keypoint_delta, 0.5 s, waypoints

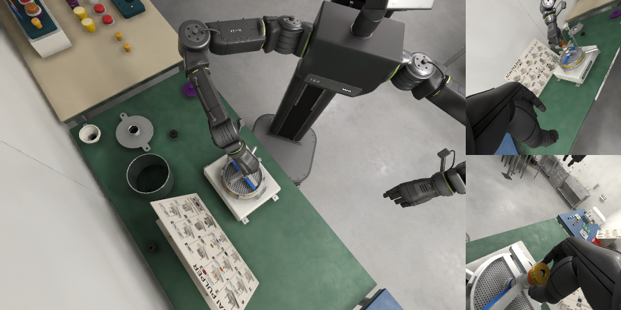R 112 866 291, -3 100 1, 82 3 -57, 23, tips 12 15 104, 12 64 105, 6 37 61, -8 34 52, -18 34 47. L 538 743 175, 0 100 0, 97 0 22, 22, tips 12 -15 104, 12 -63 105, 5 -36 62, -8 -34 55, -18 -33 50. Base. Camera 1844, 7 93 36, 100 -7 0

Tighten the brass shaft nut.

R500498500494500464517498531t500500500i500500500m499500502r500500503l501500502 L500500500505500500496500498t500500500i500500500m500500500r500500500l500500500 B500500500
